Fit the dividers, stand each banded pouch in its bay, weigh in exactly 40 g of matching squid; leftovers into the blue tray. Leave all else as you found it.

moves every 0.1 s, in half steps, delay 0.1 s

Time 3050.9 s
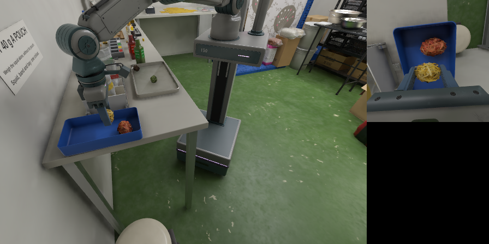C541 R442589351500600501531500405053e492505419

hold
R498526499
R498552499
R499568498500498500500
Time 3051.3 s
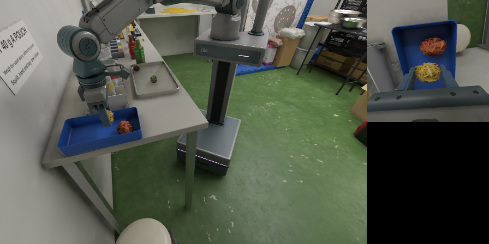C541 R442592351500600500531500405053e492506419

R497560497500498500512
R498538499
hold
R500500500
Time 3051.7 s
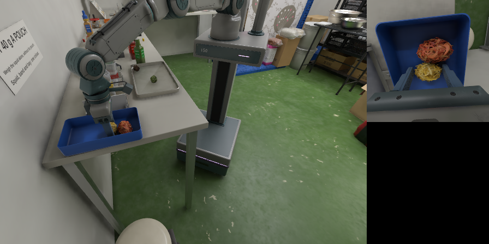C541 R442602351500600501531500405065e492516417

hold
hold
hold
R501466502
R507434504500498500500
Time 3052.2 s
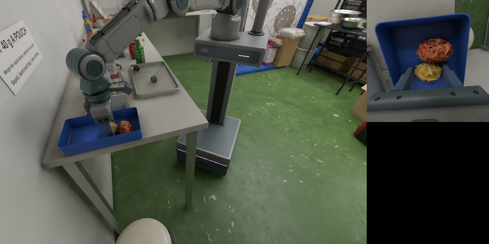C541 R442602351500600500531500405065e492516417

R526430516498488499500e498394522
R553456532500476500500e499382531
R574478545500466500500e508378536
R586490553500460500481
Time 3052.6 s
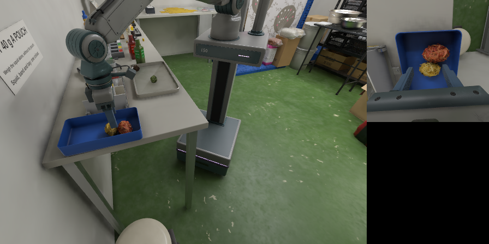C541 R447591354500600500539500408065e492497421

R586498563501458498500
R575502570502458499500
R553502582502458499500
R533502593501458498500
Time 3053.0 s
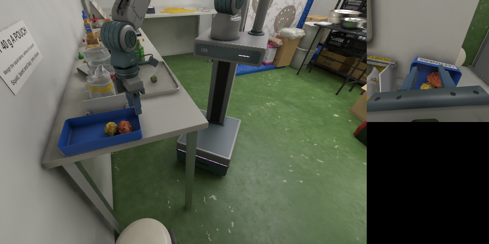C541 R462589365500600500561500420046e495477429

R513502602501458498500
R502502607501458498500
R497502610502458501500e479464571
R496502611502458501500
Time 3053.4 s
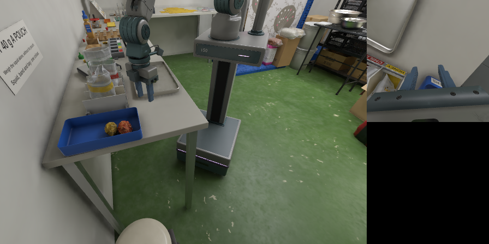C541 R467590387500600500583500445046e493467440

R498502612502458501500
R497502610501460498500
R497500610501460498500
R496500611500458500500
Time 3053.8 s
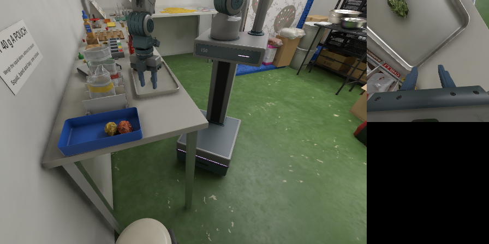C541 R467590406499600500595501468046e490460455

R497502610502458501500
R497502610502458501500
R498502599502462499500
R498500585500468500500
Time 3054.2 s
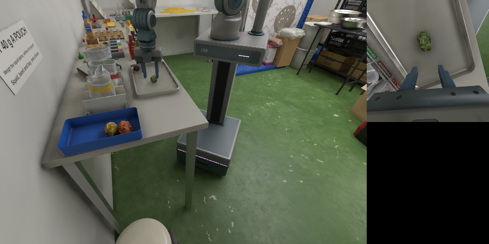C541 R466590431500600500600500501046e489455469

R499500552500480500500
R500500521
hold
hold
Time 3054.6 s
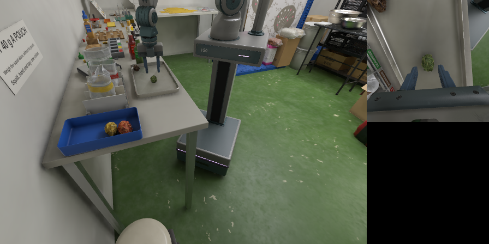C541 R466590443500600500599500517046e488454478

R500524500
R498548499500502500500
R499562498
R498554499500502500500
